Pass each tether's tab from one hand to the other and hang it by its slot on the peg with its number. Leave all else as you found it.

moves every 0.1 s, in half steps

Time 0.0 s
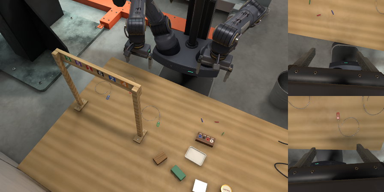C557 R485713437500600500408500539110e487663515 L566699405500600500408500539110e612662465

R501498501 L501498501
R500500503 L500500503
hold
Re499492499 Le501492501
Re499486499 Le504484501
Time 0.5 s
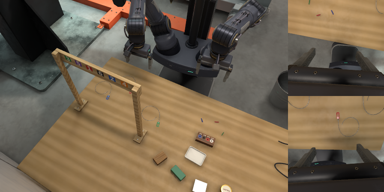C557 R485713437500600500408500539110e487663515 L566699406500600500408500539110e612661465

Re497482500 Le504480501
Re497480500 Le504478501
Re497476500 L501500501e504476501
Re497472500 Le506472500
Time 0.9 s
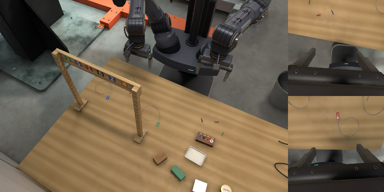C557 R485713437500600500408500539110e486658516 L566699406500600500408500539110e613656466

R501500501e497470500 Le506468500
Re496468499 Le504466501
Re496464499 Le504462501
Re497462497 Le506460500
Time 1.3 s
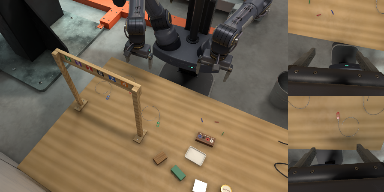C557 R485713437500600500408500539110e486652516 L566699406500600500408500539110e614649466

Re496460496 Le504458498
Re496460496 Le504458498
Re495462493 Le503458497
Re495462493 Le500458497
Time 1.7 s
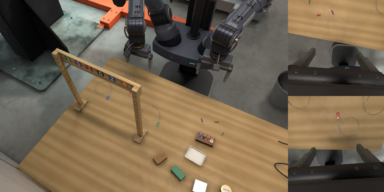C557 R485713437500600500408500539110e485643515 L566699406500600500408500539110e615640466

Re497462492 Le500458497
Re497462492 Le500460494
Re495462490 Le500460494
Re495464490 Le498460493
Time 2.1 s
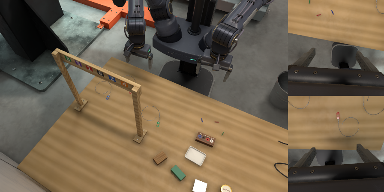C557 R485713437500600500408500539110e484635513 L566699406500600500408500539110e615632466

Re495464487 Le497460492
Re495464487 Le497462492
Re495464487 Le495462490
Re497466486 Le495462490
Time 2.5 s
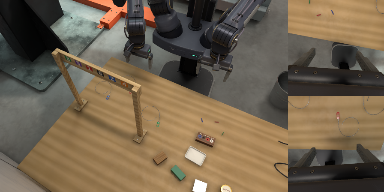C557 R485713437500600500408500539110e483627511 L566699406500600500408500539110e615623464

Re495466485 Le494462489
Re495468485 Le494464489
Re495468485 Le494464489
Re497472486 Le494468489
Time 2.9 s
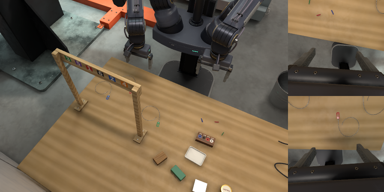C557 R485713437500600500408500539110e482620508 L566699406500600500408500539110e614615462

R500496503e498478487 Le495474490
Re498484490 Le497482492
Re497486492 L499496501e495484493
Le497488494
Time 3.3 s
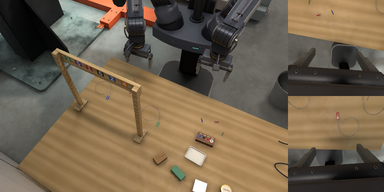C557 R485713437500600500408500539110e482616506 L566699406500600500408500539110e613611461

hold
hold
hold
L501496501
hold
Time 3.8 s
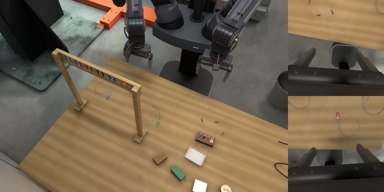C557 R485713437500600500408500539110e482615506 L566699406500600500408500539110e613610460

hold
L493504496499500501496
L480510489497498500485
L459522476494496500500
L443532464493494502470
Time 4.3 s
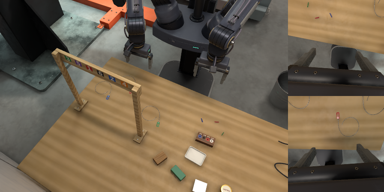C557 R485713437500600500408500539110e482615506 L561701403500600498407500538100e610611458

L428540455492492503500
L422544452490492505480
L420546451489492503500
L419546449489492503486
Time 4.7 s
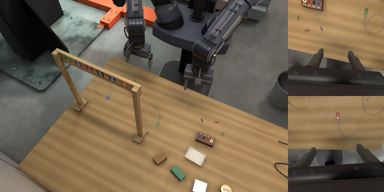C557 R485713437500600500408500539110e482615506 L545711393498600492405501532066e596619448

L420544448489492503500
L419546446489492503486
L419546446489492503500
L420546448489492503489
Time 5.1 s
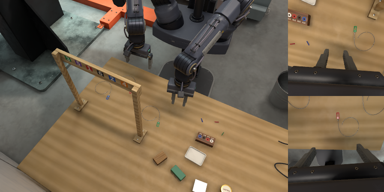C557 R485713437500600500408500539110e482615506 L528721382497599485404501527038e581631441

L420548448489492503500
L425550452490494505500
L433556457492494503500
L446556464492496503500
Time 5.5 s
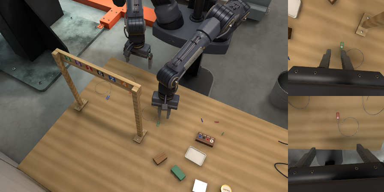C557 R485713437500600500408500539110e482615506 L512732372496598479402501522028e567649437

L462540476
L478524485496498502500
L490510493
hold
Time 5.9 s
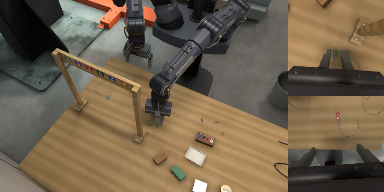C557 R485713437500600500408500539110e482615506 L506739368496597476402501520028e561659436

hold
hold
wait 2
L506496503
hold
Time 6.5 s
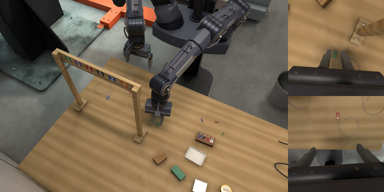C557 R485713437500600500408500539110e482615506 L506738368495597476402500520028e562659436

hold
hold
L503510503503502500496
L504522504503502500495
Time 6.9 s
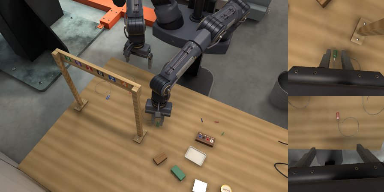C557 R485713437500600500408500539110e482615506 L507740368495597477402500521026e562659436

L504530504503502500500
L502530504503504500500
L503524503
L503518503
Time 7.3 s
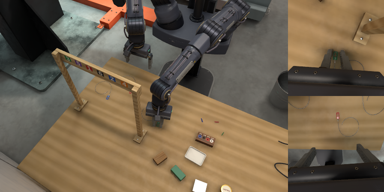C557 R485713437500600500408500539110e482615506 L507746368495598479403500523023e561663435

hold
L501504501
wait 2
L501504501500500500478
hold
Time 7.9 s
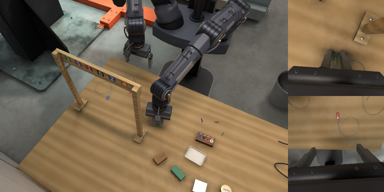C557 R485713437500600500408500539110e482615506 L507746368495598479403500523022e561663435

hold
hold
hold
hold
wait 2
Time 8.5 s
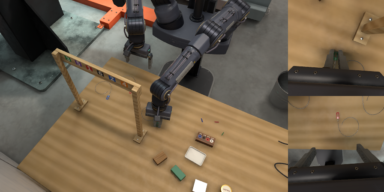C557 R485713437500600500408500539110e482615506 L506746369495598479403500523012e561663435

R504496498497498497500 L503492506500500503500
R506492497493496493492 L503478511499504507500
R508488494488492489500 L499452521499510516500
R511482491482490484486 L497434530501514523500
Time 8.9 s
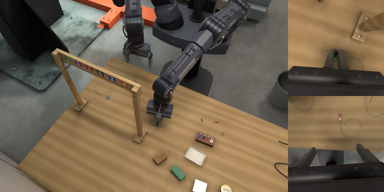C557 R486712436505600495407506536110e480615508 L507742370489597479404495526012e565656435

R514480488481488479500 L497434533502518527500
R514480485479488478483 L494444533503520530500
R514480485479486478500 L494450533503520530500
R514480488479486478494 L494454533503520530500
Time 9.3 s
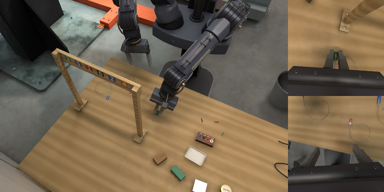C557 R488708433520596482406524526089e476615514 L505730377467593483411476538012e578643434

R514478488479486478500 L496456534503522532500
R514478488479486478494 L496458534503522532500
R514478488479488478500 L496456531501520531500
R514478488479488478493 L494456533501520531500
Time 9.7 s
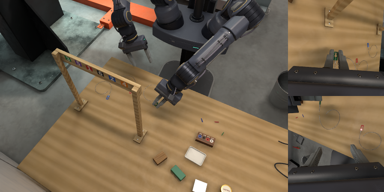C557 R491704430537588471410541511077e470617518 L504721384445583491425456550012e594639431

R514478488479486478500 L496456534503522530500
R514478488478486477494 L498456534503522530500
R512476490478486477500 L498456534503522532500
R512476490479488478493 L498456534503520532500
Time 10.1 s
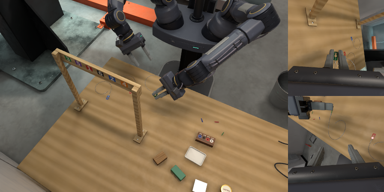C557 R493699428553576463417556495064e464621521 L503712391428569502445441560012e608642428

R512476490479488478500 L498456534501520531500
R514476491479486478494 L497454535501522531500
R514476491479486478500 L497454535501522531500
R512476490479488478494 L498456534503520530500
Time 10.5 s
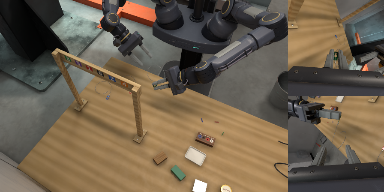C557 R495694425568561458428566478051e457627522 L503703398416552515469431565012e619650424

R511474491479488478500 L500454535503520532500
R512474492479486478493 L500454535501522531500
R512476492479486478500 L503454535501522531500e523562484
R510476493479486478494 L501454534503520530500
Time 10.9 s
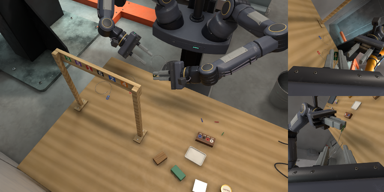C557 R498689423580542457442571461038e450635521 L503693405410532529495426567012e626661421

R511474494479488478500 L503454535503520530500
R511474494479488478494 L501454537501520531500
R508476494481488479500 L504456534501520531500
R510478495482488481500 L504458531501520528500
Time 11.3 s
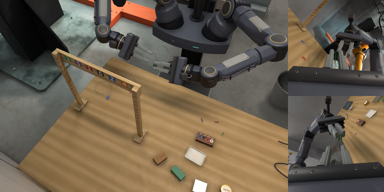C557 R499684421589523460457572446026e445644519 L503684412410511542521427565012e627671419

R508482497487490485500 L504466525501516523500
R504488498491494489500 L503476517502510515500
R503492500 L503488508
R501496501499500499497 L502496504500502503500
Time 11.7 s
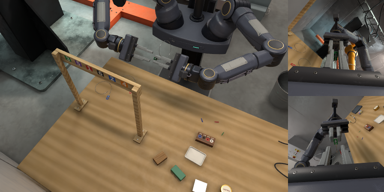C557 R500682420592513463465571439026e443650517 L504679415413500549534429562012e626677419

R503498503499500501497 L502498504
hold
R501498501500500500500
hold
hold
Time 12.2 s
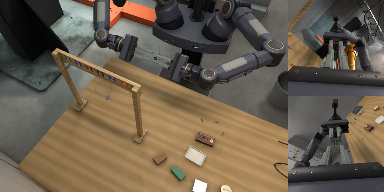C557 R500681420592513463465571439023e443650517 L504679415413500550535429562012e626677419

hold
hold
hold
R503498503
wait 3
R508500500
R517502497499500501497
R524502495
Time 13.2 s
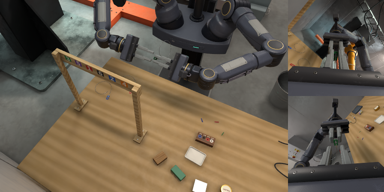C557 R502682420592513463465571438023e443650516 L504679415413500550535429562012e626677419

R524502495
R520502496
R514502497
R508500500
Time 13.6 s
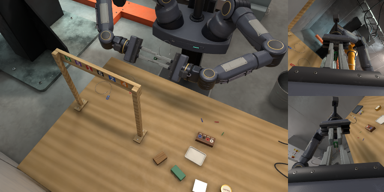C557 R506682418592514463465570438020e443650514 L504679415413500550535429562012e626677419

hold
R501498501
hold
R501498501500500500480
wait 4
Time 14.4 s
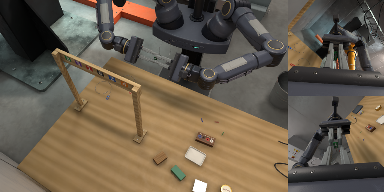C557 R506682418592514463465570438020e443650514 L504679415413500550535429562012e626677419

hold
hold
hold
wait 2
L501500501500500500511
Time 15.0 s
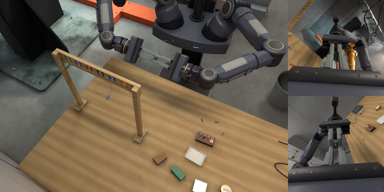C557 R506682418592514463465570438011e444650514 L504678415413500550535429561012e626677419

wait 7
L500498503
hold
hold
hold
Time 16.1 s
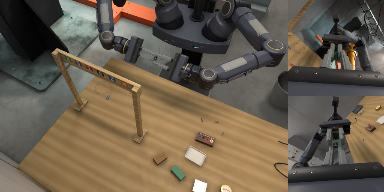C557 R506682418592514463465570438011e443650514 L504679415413500550535429561023e626677418

R497496500500506506500 L510498498
R491494497500510511500 L522498491
R486488495502516518500 L545498481499502499500
R480486492504522523500 L558500475497504494503
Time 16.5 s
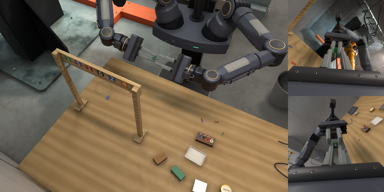C557 R504681417588520457456568442011e445645517 L508679413414500550535429561023e629677419

R476482491504528525500 L566504473494512489500
R474482490505528527500 L563506479491518483500
R471480490505530527500 L546504488492516485500
R470480491505530527500 L530502495495512490500
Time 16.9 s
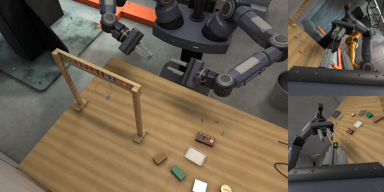C557 R499678415573537442434560455011e452631524 L520680408419511558534429562026e631671420

R471478493505530527500 L514500499497506494500
R470478491505530524500
R467476491505530524500
R467476491504530523500
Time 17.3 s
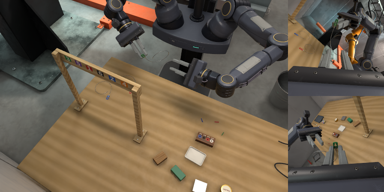C557 R492674413551551431416548474011e463619529 L522680408421514560534429562026e631670420

R464474491504532523500
R464472491501534523500
R464472491499532521500
R463470493498532520500
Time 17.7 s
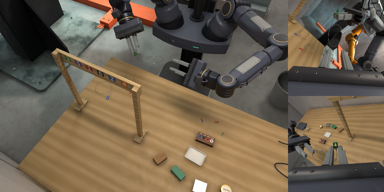C557 R484668411524558422406534496011e474611532 L522680408421514560534429562026e631670420

R463470493497534521500
R464470494494534521500
R464468494492534520500
R464470494492532520500
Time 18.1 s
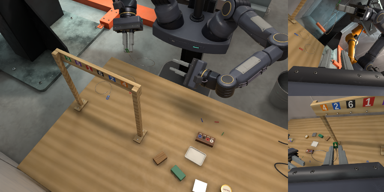C557 R476662409497557418404520518011e485605532 L522680408421514560534429562026e631670420

R464468494491532522500
R466470496491532522500
R466470496490532523500
R467472497490530523500
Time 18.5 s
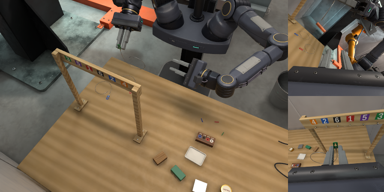C557 R469656408470549418408507538011e497602530 L522680407421514560534429562026e630670420

R476476499491524519500e550494478
R483482501495516512500e528498485
R490490502497508506500
hold
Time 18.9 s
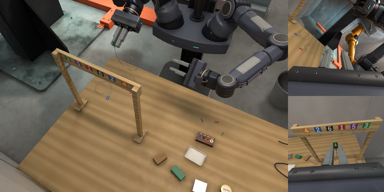C557 R465652407456542421413500549011e504601527 L522680407421514560534429562026e630670420

hold
hold
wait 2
R497500503 L499500501
hold
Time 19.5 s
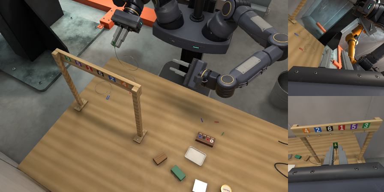C557 R465652407456542421413500549011e504601527 L522680407421514560534429562026e630670420

hold
hold
R489502503
R475506504501500499500
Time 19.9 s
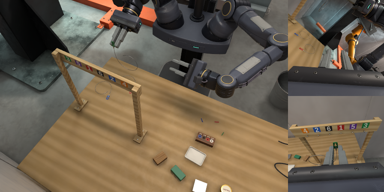C557 R464653407456543421413500549011e504601527 L522680407421514560534429562026e630670420

R449512502506500497500
R428518501508500494500
R409524501511500494500
R402526502511500494500
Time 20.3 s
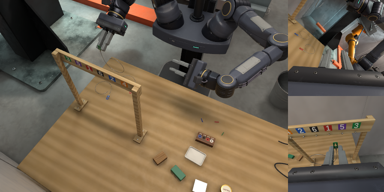C557 R448657407457549424413500549011e496603524 L522680407421514559534429562026e630670420

R401526504511500494500
R407524501511500494500
R423522494510500495500
R444518487506500497500
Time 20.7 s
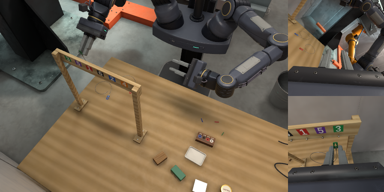C557 R430663406460557428413500549011e483608520 L522680407421514559534429562026e630670420

R465512481
R482508481
R492504488500500500500
R497498494
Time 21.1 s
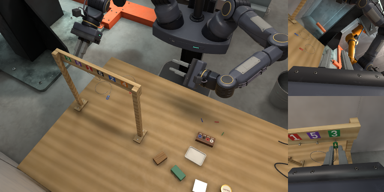C557 R426664403460557428413500549011e480611516 L522680407421514560534429562026e630670420

hold
R500498500
hold
hold
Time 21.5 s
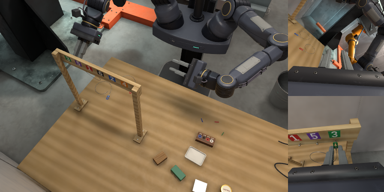C557 R426664402460557428413500549011e480612515 L522680407421514560534429562026e630670420

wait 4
R501496501
hold
hold
hold
R499500499
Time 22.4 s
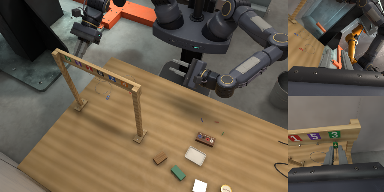C557 R426664402460557428413500549011e480612515 L522680407421514560534429562026e630670420

R496500496
R494500495
R497500494
R498500496
